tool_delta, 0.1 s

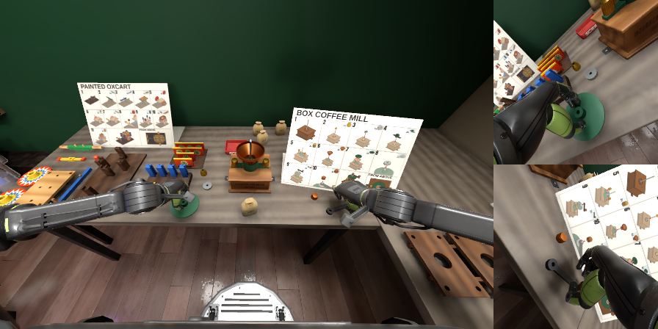R 350 529 306, 30 95 10, -33 0 95, 16, tips 18 25 107, 17 68 108, 6 44 74, -10 40 66, -21 39 60. L -233 529 314, -1 100 0, 0 0 -100, 34, tips 15 -22 124, 24 -71 125, 6 -72 125, -10 -41 62, -21 -40 56. Base. Head 0 47. Camera 559, 0 73 69, 100 0 0

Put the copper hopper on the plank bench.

R500500500500500500501t500501500i500500500m500500500r500500500l500500500 L501498481499500498499t500498500i500499500m500500500r500501504l500501503 B500500500
